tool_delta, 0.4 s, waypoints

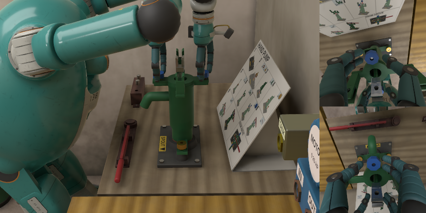R -26 504 1263, 1 100 1, 10 -1 99, 44, tips 0 -31 145, 12 30 147, -12 30 147. L 105 504 1257, 0 100 1, -27 1 -96, 44, tips 0 31 146, 12 -30 147, -12 -30 146. Base. Camera 757, -2 44 90, 100 4 0

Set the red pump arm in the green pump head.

R500500493500500500501t500500500i500500500m500501500 L500500493500500500501t500500500i500499500m500500500 B500500500
